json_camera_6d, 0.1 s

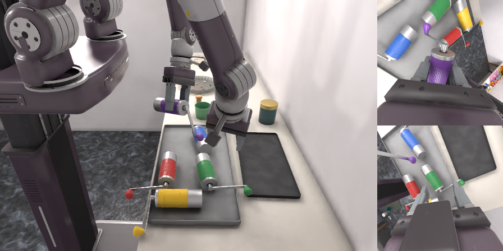R 95 39 715, 3 57 82, 95 24 -20, 62. L -39 -57 874, -11 99 9, -70 -1 -72, 47. Base. Camera 576, -1 -86 -51
{"right": {"position": [0.095, 0.039, 0.715], "rotation": [0.309, -0.790, 0.530, 0.951, 0.237, -0.200], "gripper": 0.062}, "left": {"position": [-0.039, -0.057, 0.874], "rotation": [0.707, 0.142, -0.692, -0.699, -0.008, -0.715], "gripper": 0.047}, "base": [0.000, 0.000, 0.000]}

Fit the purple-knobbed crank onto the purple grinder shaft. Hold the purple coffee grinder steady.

{"right": {"position": [0.069, 0.082, 0.685], "rotation": [0.497, -0.624, 0.603, 0.867, 0.337, -0.367], "gripper": 0.094}, "left": {"position": [-0.081, -0.063, 0.887], "rotation": [0.439, 0.305, -0.845, -0.887, -0.005, -0.463], "gripper": 0.037}, "base": [0.000, 0.000, 0.000]}
